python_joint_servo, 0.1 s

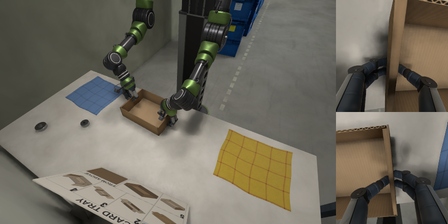R joints -10 13 68 40 -77 92, 530 -76 65, 0 -1 -100, 1 -100 1, 4, tips 0 -11 143, 12 10 145, -12 10 145. L joints 6 15 56 47 -81 72, 529 168 24, 1 -12 -99, 0 -99 12, 16, tips 0 17 143, 12 -17 145, -12 -17 145. Torso joints 792. Base. Camera 947 469 693, -54 -37 -76, -55 83 -2
right.servo_j([-0.167, 0.232, 1.188, 0.701, -1.352, 1.597])
right.gripper.move(0.004)
right.move_thumb(0.000, -0.011, 0.143)
right.move_index(0.012, 0.010, 0.145)
right.move_middle(-0.012, 0.010, 0.145)
left.servo_j([0.100, 0.266, 0.983, 0.827, -1.416, 1.258])
left.gripper.move(0.016)
left.move_thumb(0.000, 0.017, 0.143)
left.move_index(0.012, -0.017, 0.145)
left.move_middle(-0.012, -0.017, 0.145)
torso.move(0.792)
base.move(0.000, 0.000, 0.000)

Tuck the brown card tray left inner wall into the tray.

right.servo_j([-0.168, 0.235, 1.180, 0.704, -1.350, 1.596])
right.gripper.move(0.000)
right.move_thumb(0.000, 0.008, 0.134)
right.move_index(0.012, -0.007, 0.137)
right.move_middle(-0.012, -0.006, 0.137)
left.servo_j([0.055, 0.255, 1.006, 0.745, -1.370, 1.314])
left.gripper.move(0.002)
left.move_thumb(0.000, -0.002, 0.135)
left.move_index(0.012, -0.003, 0.140)
left.move_middle(-0.012, -0.003, 0.140)
